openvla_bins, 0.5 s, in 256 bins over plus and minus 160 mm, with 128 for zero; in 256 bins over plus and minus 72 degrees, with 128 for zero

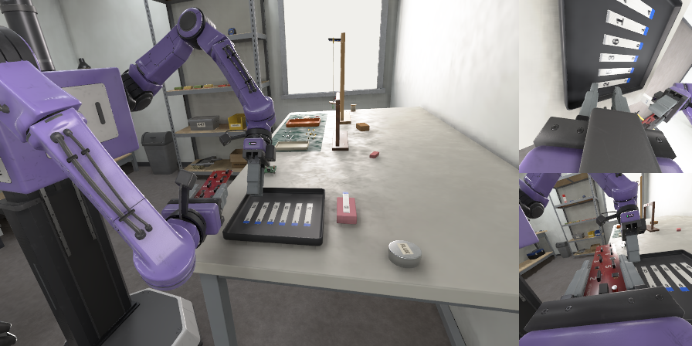R -104 40 585, 13 -38 92, 99 -4 -15, 49. L -11 44 694, -6 98 -21, -24 -22 -94, 28. Camera 330, -9 -93 -37

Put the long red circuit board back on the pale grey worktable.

128 128 128 128 128 128 106 107 69 114 134 168 118 76
